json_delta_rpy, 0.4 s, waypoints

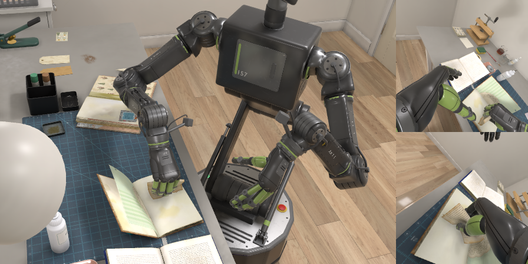R 515 -82 40, 6 -4 -100, 59 81 0, 0, tips 14 38 125, 21 51 126, 4 48 126, -13 47 122, -28 49 109. L 537 123 215, 18 -79 -58, -86 -41 29, 96, tips 15 12 123, 21 -106 124, 4 -106 125, -13 -107 122, -28 -104 102. Camera 1280 329 1024, -69 -30 -65, -46 89 8

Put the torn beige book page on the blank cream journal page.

{"right": {"position": {"x": 0.1, "y": -0.4, "z": -1.0}, "rotation": {"roll": 0.0, "pitch": -0.1, "yaw": 0.0}, "grip": 0.33, "thumb": {"thumb_x": 1.0, "thumb_y": -20.0, "thumb_z": -0.1}, "index": {"index_x": 0.2, "index_y": 24.2, "index_z": 1.0}, "middle": {"middle_x": -0.1, "middle_y": 24.3, "middle_z": 1.0}, "ring": {"ring_x": -1.0, "ring_y": 28.6, "ring_z": 0.9}, "little": {"little_x": -1.0, "little_y": 25.7, "little_z": 1.3}}, "left": {"position": {"x": 0.2, "y": 0.1, "z": -0.2}}}
